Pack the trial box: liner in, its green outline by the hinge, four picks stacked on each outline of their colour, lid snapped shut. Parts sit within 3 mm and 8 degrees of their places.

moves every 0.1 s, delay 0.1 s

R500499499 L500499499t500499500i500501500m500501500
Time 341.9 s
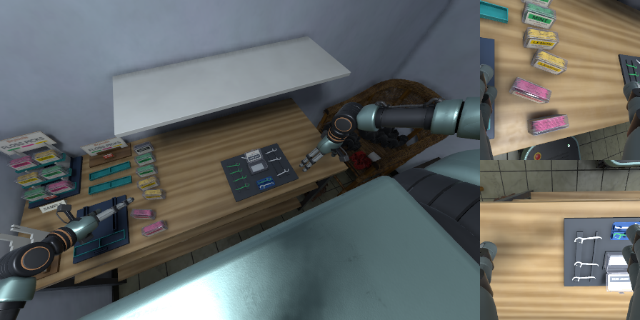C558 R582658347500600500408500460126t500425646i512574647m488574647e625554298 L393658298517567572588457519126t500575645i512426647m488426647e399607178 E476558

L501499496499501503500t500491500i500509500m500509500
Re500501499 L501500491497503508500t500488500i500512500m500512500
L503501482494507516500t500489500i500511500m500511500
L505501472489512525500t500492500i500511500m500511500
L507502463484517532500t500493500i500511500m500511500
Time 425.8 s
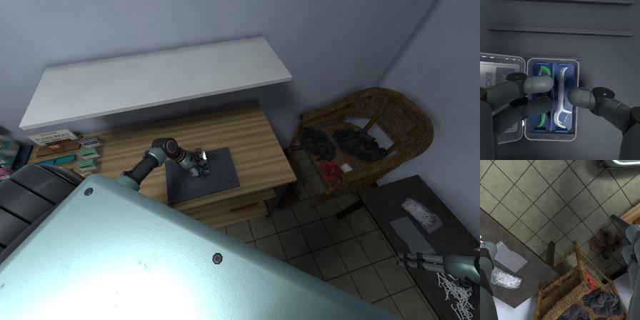C558 R641658251500600500409500540126t500425646i512574647m488574647e634553186 L456694357541590512527501404013t500516630i512486631m488486630e409618277 E524558

hold
hold
L500494500t500508500i500491500m500492500
L499488502500500502500t500516500i500483500m500483500
L495483509500499509500t500520506i500476510m500476510
L491482518500498518500t500518511i500480511m500480512
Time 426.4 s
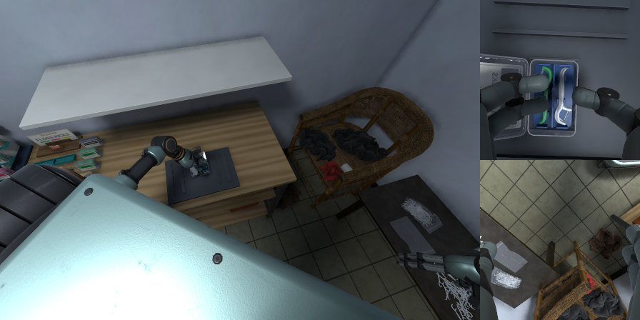C558 R641658251500600500409500540126t500425646i512574647m488574647e634553186 L455691358540591512527501404027t500523630i512479631m488479630e407617278 E524558

L488488527501498526500t500513510i500488508
L487496529501498529500i500496504
L490502522500498523500i500499501
L494504512500499514500
L497504504
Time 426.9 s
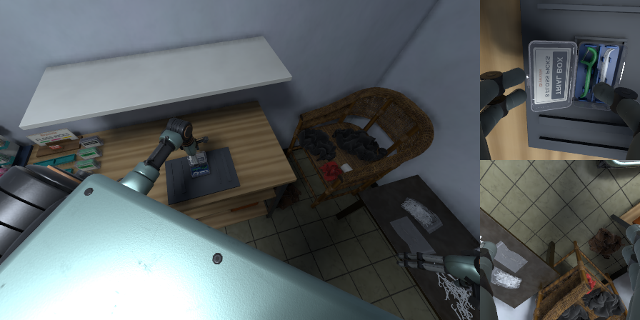C558 R641658251500600500409500541126t500425646i512574647m488574647e634553186 L449687370501599513528512405066t500542641i512459643m488459642e422622287 E524558

hold
hold
L499499499
hold
L499501502495499499500
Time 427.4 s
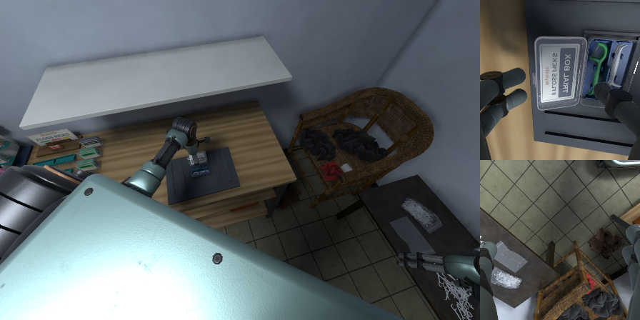C558 R641658251500600500409500540126t500425646i512574647m488574647e634553186 L448688371496599513527514405067t500542641i512459642m488459642e425622288 E524558

L498503504490499497500
L498505505486500496500
L498505503483500495500
L500504499483500495500
L501503494488500496500
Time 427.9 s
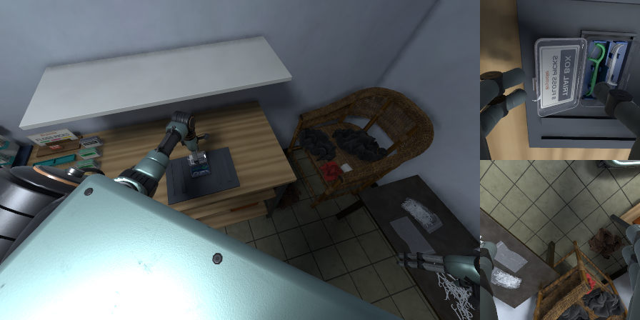C558 R641658251500600500409500540126t500425646i512574647m488574647e634553186 L448690372501600494528494404066t500542641i512459642m488459642e430618299 E524558

L502500490500500500500
L502496488512500504500
L502494486517500505500
L502493488516500504500
L501495493511500503500
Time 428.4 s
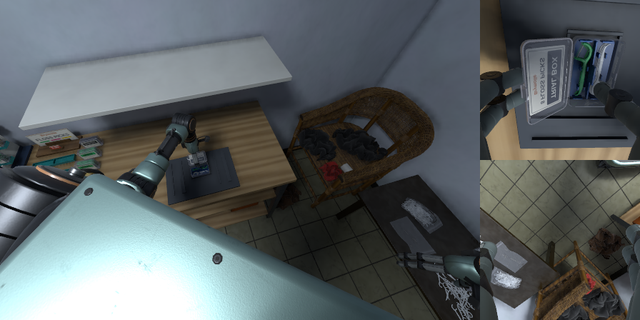C558 R641658251500600500409500540126t500425646i512574647m488574647e634553186 L449690368500600498528498404067t500542641i512459642m488459642e428621293 E524558

L500497498
L499498503501500500500
L498496506
L497493507
L497490506
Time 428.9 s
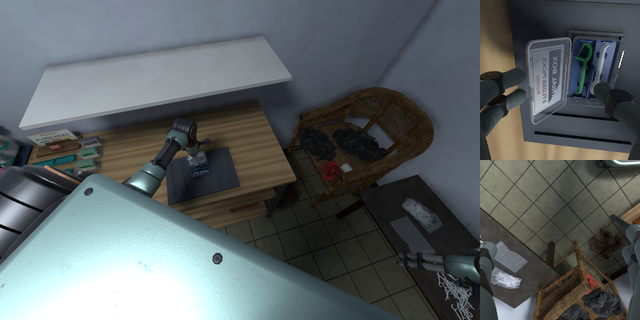C558 R641658251500600500409500540126t500425646i512574647m488574647e634553186 L449688368497600508528509404067t500542641i512459642m488459642e425622288 E524558

L497492504
hold
hold
L500499499
hold
L498500499500501500500t500497497i500506493m500506493
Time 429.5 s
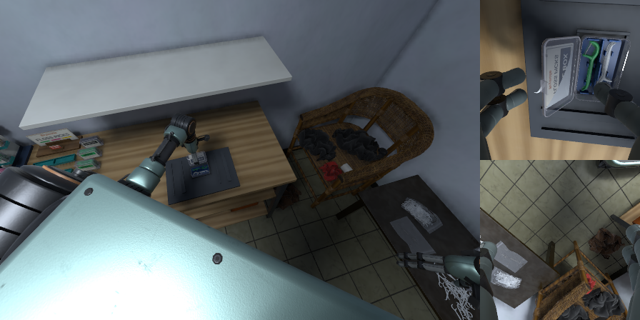C558 R641658251500600500409500540126t500425646i512574647m488574647e634553186 L449685370497600508528509404067t500542641i512459642m488459642e425622290 E524558

L491501498499504500500t500491492i500512488m500513488
L482502498498509500500t500488489i500512490m500512490
L471504497498515500500i500510494m500510494
L464507497498519500500t500495495i500509498m500508498
L462510502497522500500t500498498i500513499m500513499
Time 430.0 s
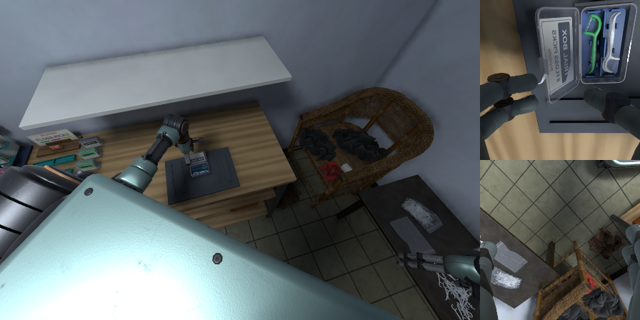C558 R641658251500600500409500540126t500425646i512574647m488574647e634553186 L438687369498600505508506400037t500529630i512475631m488475631e417618290 E524558

L467512508497522500500t500497500i500511500m500511500
L479514515497520500500t500494500i500505500m500505500
L487516520498518500500t500487500i500503500m500503500
L493514519499514500500t500492497i500505497m500505497
L495510514499510500500t500499500i500502500m500502500
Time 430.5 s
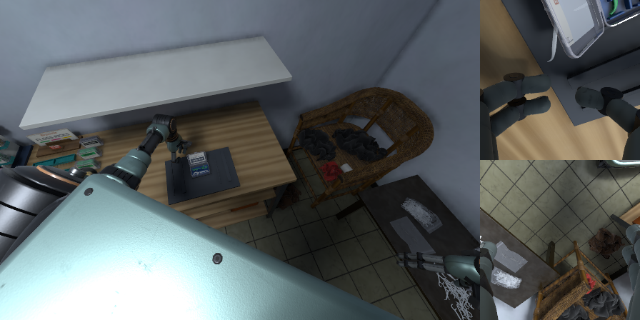C558 R641658251500600500409500541126t500425646i512574647m488574647e634553186 L428694376500600501476501403019t500520629i512484630m488484631e419615297 E524558

L497505507t500498501i500500501
L499501501500502500500t500497501
Lt500491496i500507497m500507497
Lt500499500i500501500m500501500
Lt500500501i500499501m500498501
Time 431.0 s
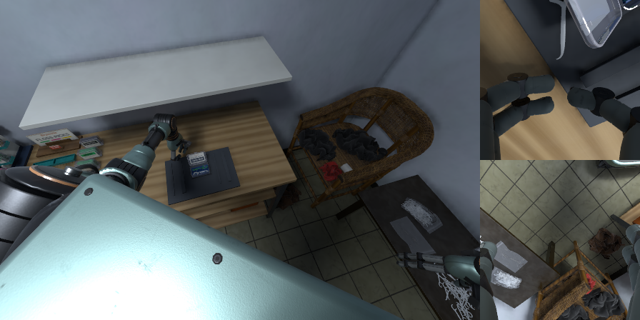C558 R641658251500600500409500540126t500425646i512574647m488574647e634553186 L427697378500600500469500405008t500514627i512489629m488489629e423614303 E524558

L500499500
hold
Lm500499500
L500499499i500499500
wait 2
L500499499
L505501498
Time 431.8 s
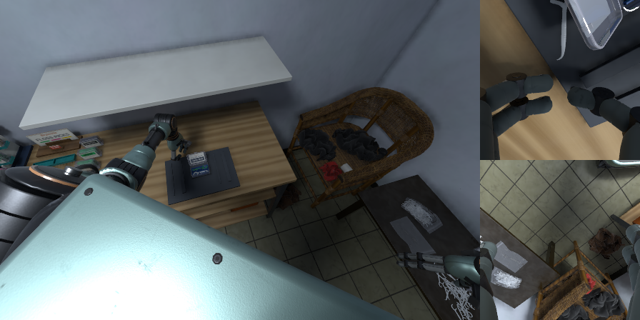C558 R641658251500600500409500540126t500425646i512574647m488574647e634553186 L427696378500600500470500405013t500516629i512486631m488486631e423614303 E524558

L510504496500499500500
L516507494501498500500
L519509493501498500500
L517510493500498500500
L514510494
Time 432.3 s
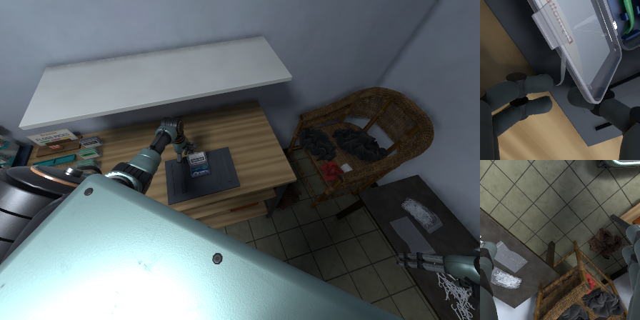C558 R641658251500600500409500540126t500425646i512574647m488574647e634553186 L434700376500600501472501404013t500516629i512486631m488486631e426616301 E524558

L508509497
L504508498
hold
L499501499
hold
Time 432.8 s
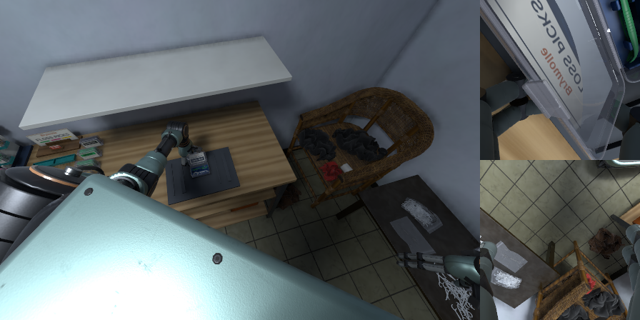C558 R641658251500600500409500540126t500425646i512574647m488574647e634553186 L437704375500600500472500404013t500516629i512486631m488486631e430617301 E524558

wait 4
L499500499
hold
hold
Lt500495500i500505500m500505500
hold
Li500505500m500505500
Lt500496500i500505500m500505500
L499500499i500505500m500505500
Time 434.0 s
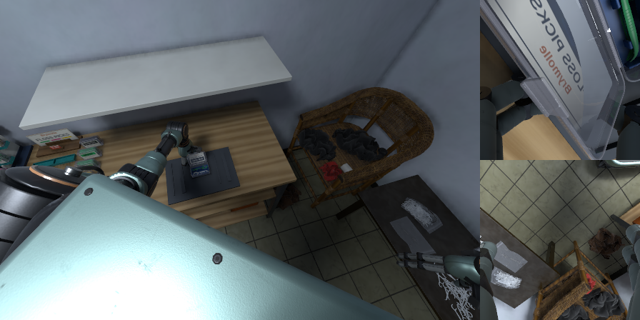C558 R641658251500600500409500540126t500425646i512574647m488574647e634553186 L437704375500600500472500404003t500511629i512490631m488490631e430617301 E524558

Lt500497500i500505500m500505500
Lt500496500
Lt500499499i500501499m500501499
Lt500497497i500502498m500502498
hold
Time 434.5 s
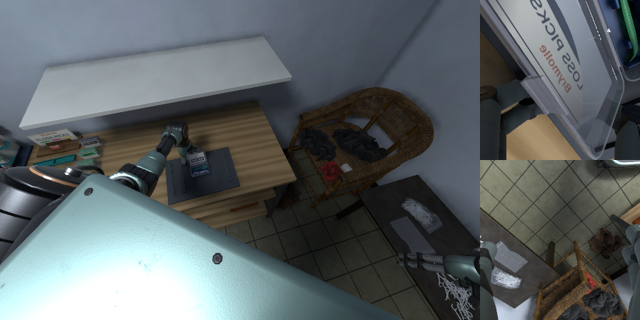C558 R641658251500600500409500540126t500425646i512574647m488574647e634553186 L437704375500600500472500404000t500509630i512493631m488493631e429617301 E524558

L499498499t500496498i500504498m500504498
L499493499
L492491502
L482493505
L474496506500501500500
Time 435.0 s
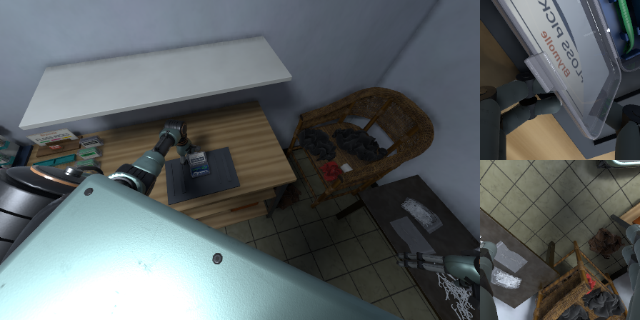C558 R641658251500600500409500540126t500425646i512574647m488574647e634553186 L435702375500600500472500404000t500509630i512493631m488494631e428617300 E524558

L472497506500503500500
L473495499500512499500
L480491488501526497500
L485488480501535495500
L487487476502539495500
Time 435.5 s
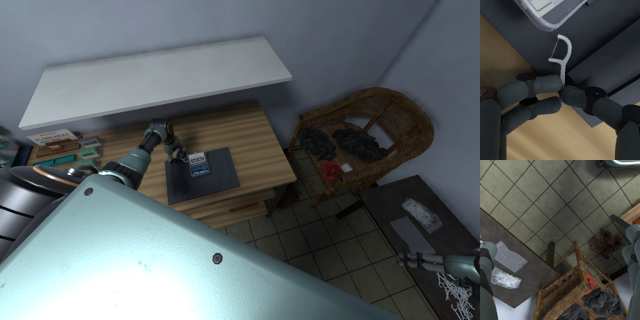C558 R641658251500600500409500540126t500425646i512574647m488574647e634553186 L423699374503600501449502414000t500509630i512494631m488494631e420614300 E524558

L494488479504540495500
L503490483506541494500
L511491487508542494500
L516492489510543495500
L519492489512543495500
